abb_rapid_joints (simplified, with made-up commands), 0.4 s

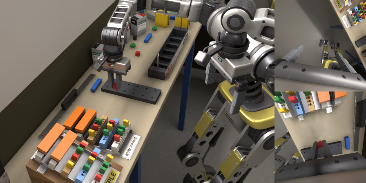R joints 97 36 -97 96 -84 87 9, 464 -147 975, -1 0 -100, 76 -65 -1, 17. L joints -4 128 40 111 -42 101 -138, 298 272 1222, 0 0 -100, 0 -100 0, 110. Torso joints 416. Base. Camera 688 782 1735, -24 -73 -64, -95 32 0
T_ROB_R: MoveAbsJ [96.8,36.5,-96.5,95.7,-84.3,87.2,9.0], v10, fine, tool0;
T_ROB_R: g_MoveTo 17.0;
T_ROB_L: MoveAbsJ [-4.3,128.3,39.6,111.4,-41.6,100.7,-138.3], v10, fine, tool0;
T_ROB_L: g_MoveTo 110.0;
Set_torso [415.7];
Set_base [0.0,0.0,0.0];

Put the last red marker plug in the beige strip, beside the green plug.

T_ROB_R: MoveAbsJ [94.2,14.1,-95.4,66.6,-84.3,87.3,2.4], v300, fine, tool0;
T_ROB_R: g_MoveTo 0.0;
T_ROB_L: MoveAbsJ [-4.3,128.3,39.6,111.4,-41.5,100.7,-138.3], v10, fine, tool0;
